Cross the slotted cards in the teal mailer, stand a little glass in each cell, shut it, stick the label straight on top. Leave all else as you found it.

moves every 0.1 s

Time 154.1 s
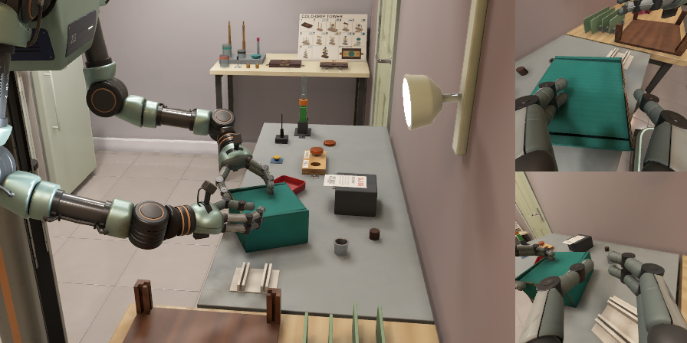C524 R498639520584515552551509414020t500481645i512518647m488518646e374601490 L494653574532547417406507468097t500557646i512444647m488443646e399605623

Lm500505501
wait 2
R503499501503500503500 L498501501t500495500i500504500m500507500
R507499502507500506500 L498499501m500506500
R513499503512499510500 L498496502i500504500
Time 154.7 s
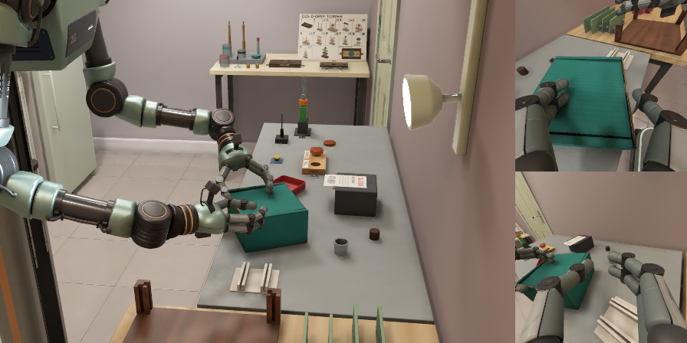C524 R499639520584516552550515415020t500481645i512518647m488518646e376602490 L494653574531547417406507468090t500554646i512447647m488446646e399605623

R517500505517499514500 L498493502t500498500i500504500m500506501
R522499506521500519500 L498489503i500504500m500506500
R526499507523501523500 L498488504t500498500i500504500m500505500
R527499507524502526500 L498488505t500497500i500505500m500505500
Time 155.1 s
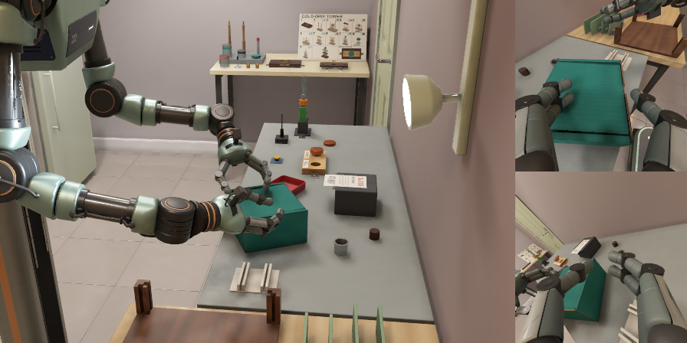C524 R509640523579521558541552425020t500481645i512518647m488518646e387603490 L493650575531547417405506468083t500552646i512451647m488453647e398605624

R527499507523504528500 L497488505t500496500i500505500m500505500
R526499507521506528500 L497488505t500496500i500505500m500505500
R527498507521509529500 L497488506t500496500i500505500m500505500
R527499507520511530500 L497488506t500497500i500505500m500505500
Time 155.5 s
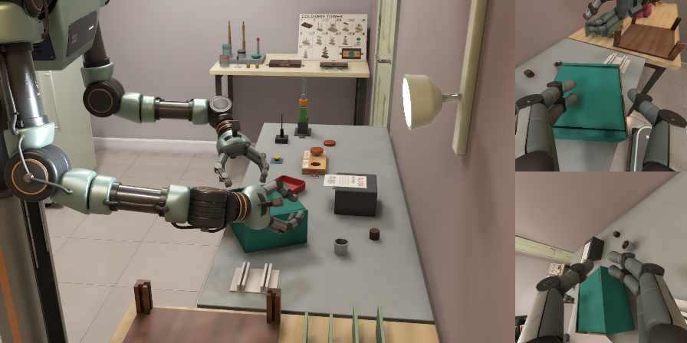C524 R521640526572533561507584446020t500481645i512518647m488518646e401604493 L493645578531547417405506468073t500547646i512457647m488458647e396605625

R527499507519512529500 L497489506t500497500i500505500m500505500
R524498507516513526500 L498490505t500496500i500505500m500505500
R518498506513512522500 L498492503t500495500i500505500m500505500
R513499504509510516500 L498493503t500495500i500505500m500505500
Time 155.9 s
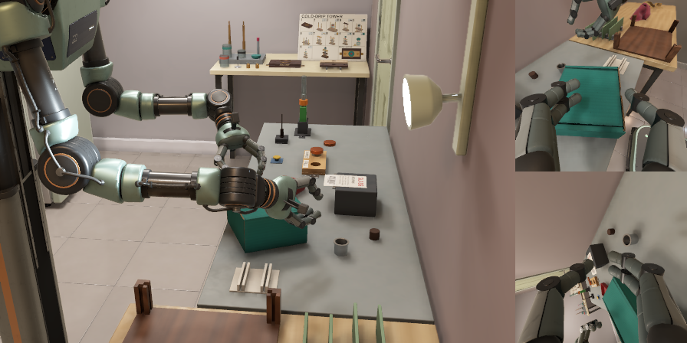C524 R532640529567546558465589470020t500481645i512518647m488518646e413602497 L492641580531547417405506468063t500543646i512462647m488464647e395606627

R509499502506507511500 L497495502t500495500i500505500m500505500
R504499501504505507500 L498496501t500495500i500505500m500505500
R501498501 Lt500495500i500505500m500505500
Lt500495500i500505500m500505500
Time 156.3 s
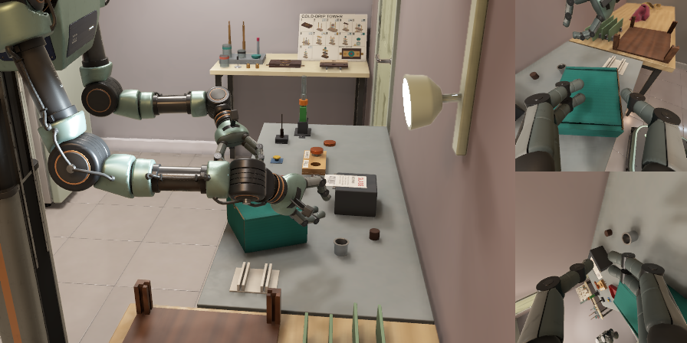C524 R534640529566550556453586479020t500481645i512518647m488518646e416601499 L492640580531547417405506468051t500537646i512468647m488470647e394606627

Lt500495500i500505500m500505500
R499499500 Lt500495500i500506500m500505500
Lt500495500i500506500m500505500
Lt500495500i500506500m500505500
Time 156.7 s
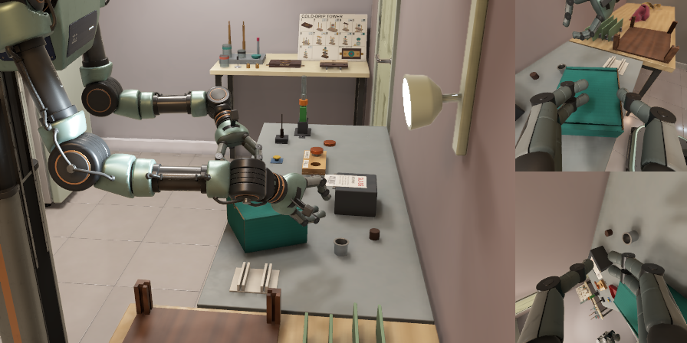C524 R534640530566550556453586479020t500481645i512518647m488518646e416601499 L492640580531547417405506468039t500531646i512475647m488475647e394606627

L499499501t500495500i500506500m500505500
Lt500495500i500506500m500505500
Lt500495500i500506500m500505500
Lt500495500i500506500m500505500
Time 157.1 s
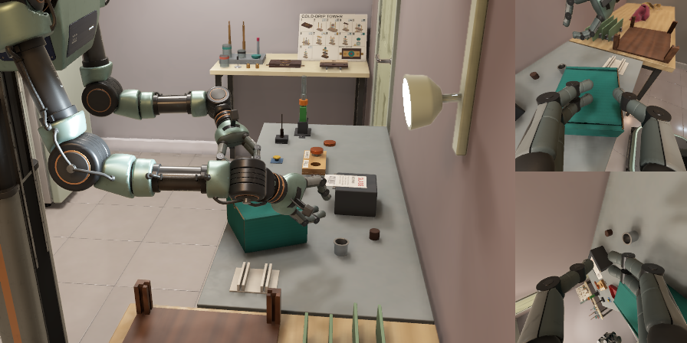C524 R534640529566550556453586479020t500481645i512518647m488518646e416601499 L492640580531547417405506468026t500525646i512482647m488481647e394606627

Lt500495500i500506500m500505500
Lt500495500i500506500m500505500
Lt500495500i500506500m500505500
Lt500495500i500506500m500505500
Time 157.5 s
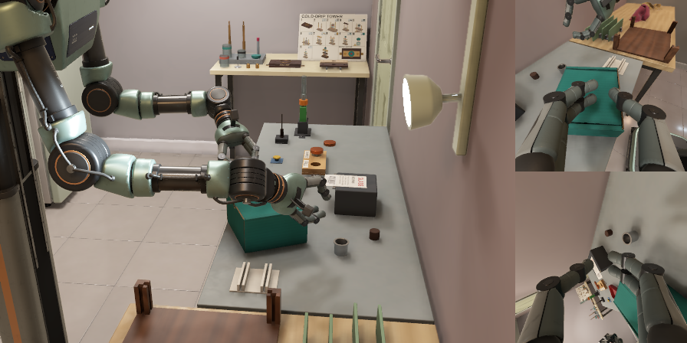C524 R534640529566550556453586479020t500481645i512518647m488518646e416601499 L492640580531547417405506468014t500519646i512488647m488487647e394606627

Lt500495500i500506500m500505500 B500503499
Lt500495500i500506500m500505500 B500509496
Lt500495500m500505500 B500516492
L499500503t500495500m500505500 B501522489
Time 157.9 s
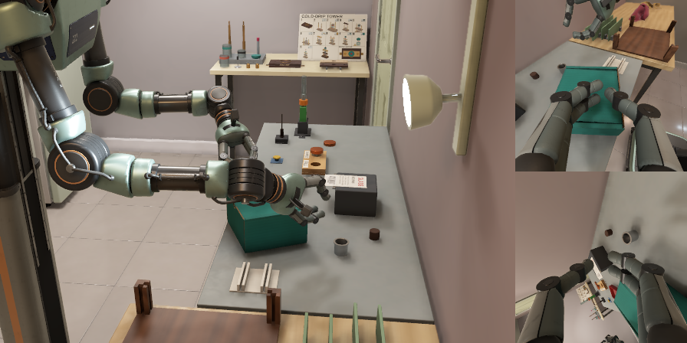C524 R534640530567550555453586480020t500481645i512518647m488518646e416601502 L492640582530547417405506469002t500513646i512495647m488493647e395606631

Lt500495500 B501529486
Lt500495500 B501535483
L500499502t500498499i500502499m500502499 B501540480
Lt500491495i500507496m500507496 B501545478
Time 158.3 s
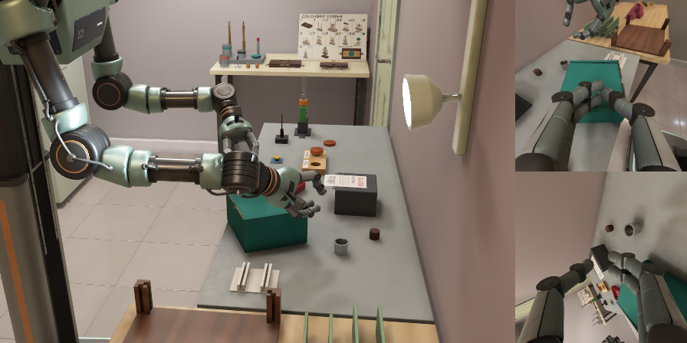C524 R532640538570550551452586482020t500481645i512518647m488518646e413601515 L493640591526547416404506474000t500508646i512496647m488496647e398606644

Lt500484491i500513493m500513493 B502551475
Lt500481489i500515492m500515492 B502554474
Lt500488494i500509495m500509495 B502559471
Lt500496498i500504498m500504498 B502563469
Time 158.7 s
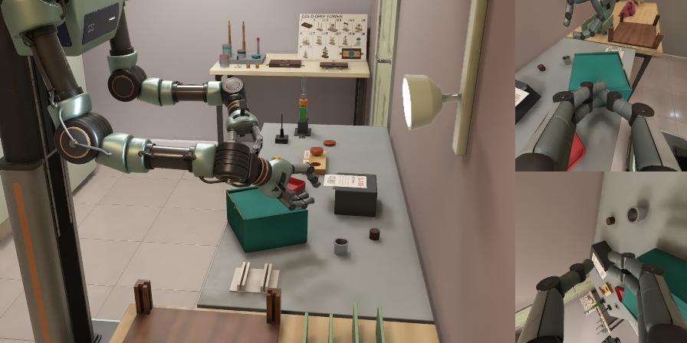C524 R530640548574550546450586486020t500481645i512518647m488518646e409601535 L495640605519547414402506482000t500504643i512499645m488499645e405606665

Lt500502501i500499501m500499501 B503567467
Lm500499501 B503568466
Lt500501500i500499500 B503570466
B503572465
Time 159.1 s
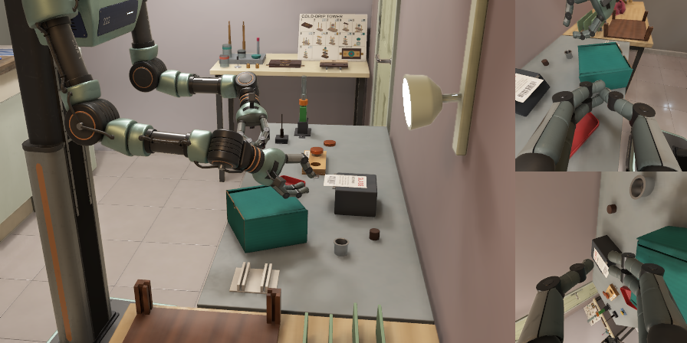C524 R528640562578550538449586491020t500481645i512518647m488518646e407601562 L499640622510547412400506492000t500506644i512497646m488497646e416606692

B503572465
Li500501500 B503572464
Lt500499500 B503572464
Lm500501500 B503571465
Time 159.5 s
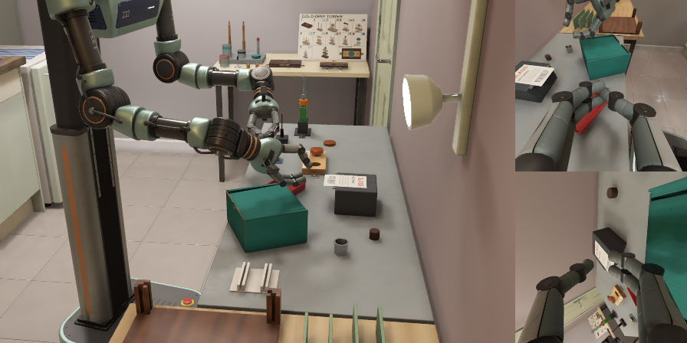C524 R528640577581550529449586497020t500481645i512518647m488518646e407601590 L506640640500547412400506503000t500507644i512497646m488497646e431606718

B503570466
B503566468
Lm500501499 B503563469
B503560470
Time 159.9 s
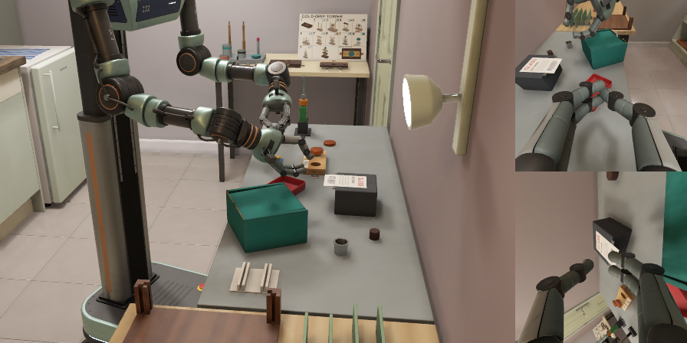C524 R530640591584550521448586502020t500481645i512518647m488518646e410601615 L514640656491547412401506513000t500506644i512498646m488498646e447606740

B502556472
B502552475
B501546477
B501540480
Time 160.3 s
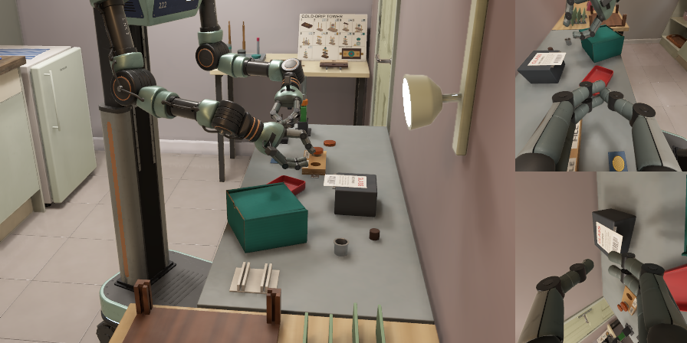C524 R532640602585550514449586506020t500481645i512518647m488518646e415601635 L521640667484547413402506521000t500506644i512498646m488498646e461606757

B501535483
B501529486
B500523488
B500516492
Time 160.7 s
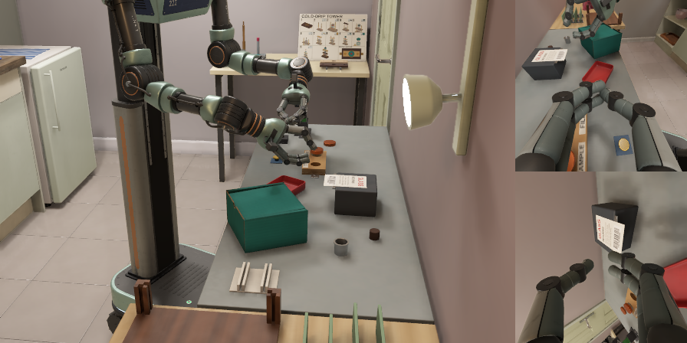C524 R534640608586550510449586508020t500481645i512518647m488518646e418601647 L526640674480547414403506525000t500506644i512497646m488498646e470606766

B500510495
hold
hold
R499501499t500501500i500499500m500499500
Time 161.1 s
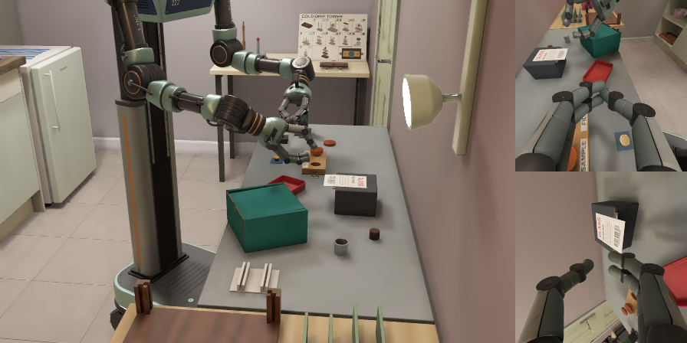C524 R534640609586550509449586509020t500481645i512518647m488518646e418601649 L526640675480547414404506526000t500506644i512498646m488498646e471606768

R501506500t500502499i500498499
R505514501t500506498i500495498m500496499
R508523502t500502500i500498500m500499500
R510530501500499500500t500504499i500497499m500497499
